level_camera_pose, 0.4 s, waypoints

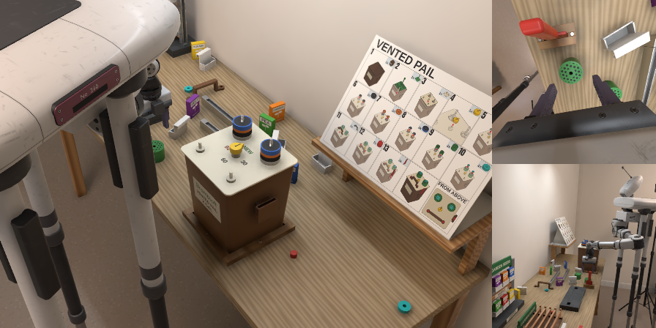R -256 1011 1328, 1 100 0, 77 -1 64, 69. Base. Camera 1117, 1 65 76, 100 -1 0
R436753582501600500577499564069 B500500500

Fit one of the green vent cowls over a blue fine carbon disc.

R434773582501600499577500564069
